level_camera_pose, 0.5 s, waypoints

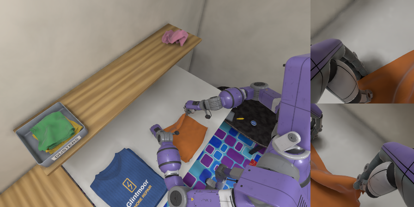R 215 947 553, -13 99 2, -87 -12 47, 0, tips 13 51 121, 21 45 124, 2 51 126, -13 47 121. L 22 1030 442, 4 100 5, 51 2 -86, 29, tips 15 -25 124, 21 -69 125, 4 -69 125, -13 -69 121. Base. Camera 1826, 0 83 56, 100 0 0
R554737388487599502413488547000t500500500i500500500m500500500r500500500 L506757360504600505551502414029t500500500i500500500m500500500r500500500 B500500500

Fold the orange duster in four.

Rt508532479i496479488m504486492 L506759361504600504551501414014t501488497i500507498m500503499r500505500
